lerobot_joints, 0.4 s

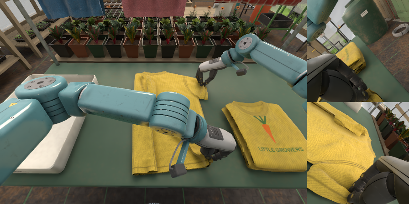R joints 90 35 -77 54 107 -64 -55, 666 -233 17, 0 0 -100, 42 91 0, 0, tips 16 38 125, 21 48 125, 7 49 125. L joints 89 5 -88 115 61 -53 26, 318 -166 57, -5 -16 -99, -5 99 -16, 0, tips 16 -38 125, 21 -52 126, 5 -46 125. Torso joints 188. Base. Head 0 50. Camera 198 0 436, 64 0 -77, 0 -100 0
{"right_j1.pos": 90.3, "right_j2.pos": 35.2, "right_j3.pos": -76.7, "right_j4.pos": 53.9, "right_j5.pos": 107.2, "right_j6.pos": -64.0, "right_j7.pos": -54.7, "right_grip.pos": 0, "right_thumb_x.pos": 15.7, "right_thumb_y.pos": 38.0, "right_thumb_z.pos": 124.8, "right_index_x.pos": 21.4, "right_index_y.pos": 48.5, "right_index_z.pos": 125.0, "right_middle_x.pos": 7.0, "right_middle_y.pos": 49.1, "right_middle_z.pos": 124.8, "left_j1.pos": 88.6, "left_j2.pos": 5.5, "left_j3.pos": -88.0, "left_j4.pos": 114.8, "left_j5.pos": 60.5, "left_j6.pos": -52.9, "left_j7.pos": 26.3, "left_grip.pos": 0, "left_thumb_x.pos": 15.9, "left_thumb_y.pos": -38.3, "left_thumb_z.pos": 125.1, "left_index_x.pos": 21.4, "left_index_y.pos": -52.0, "left_index_z.pos": 125.9, "left_middle_x.pos": 4.5, "left_middle_y.pos": -46.1, "left_middle_z.pos": 124.9, "t1.pos": 187.9, "forward.pos": 0.0, "left.pos": 0.0, "turn_left.pos": 0.0, "pan.pos": 0.0, "tilt.pos": 50.1}

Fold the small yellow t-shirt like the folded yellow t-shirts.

{"right_j1.pos": 94.1, "right_j2.pos": 37.5, "right_j3.pos": -77.0, "right_j4.pos": 62.5, "right_j5.pos": 103.1, "right_j6.pos": -63.7, "right_j7.pos": -46.7, "right_grip.pos": 0, "right_thumb_x.pos": 19.7, "right_thumb_y.pos": 72.3, "right_thumb_z.pos": 108.0, "right_index_x.pos": 18.3, "right_index_y.pos": 26.5, "right_index_z.pos": 114.0, "right_middle_x.pos": 5.3, "right_middle_y.pos": 40.5, "right_middle_z.pos": 119.8, "left_j1.pos": 88.6, "left_j2.pos": 5.4, "left_j3.pos": -88.0, "left_j4.pos": 114.8, "left_j5.pos": 60.6, "left_j6.pos": -52.9, "left_j7.pos": 26.3, "left_grip.pos": 0, "left_thumb_x.pos": 19.1, "left_thumb_y.pos": -73.8, "left_thumb_z.pos": 107.4, "left_index_x.pos": 18.6, "left_index_y.pos": -29.1, "left_index_z.pos": 114.2, "left_middle_x.pos": 5.5, "left_middle_y.pos": -36.3, "left_middle_z.pos": 118.8, "t1.pos": 188.0, "forward.pos": -0.1, "left.pos": -0.2, "turn_left.pos": 0.0, "pan.pos": 0.0, "tilt.pos": 50.0}
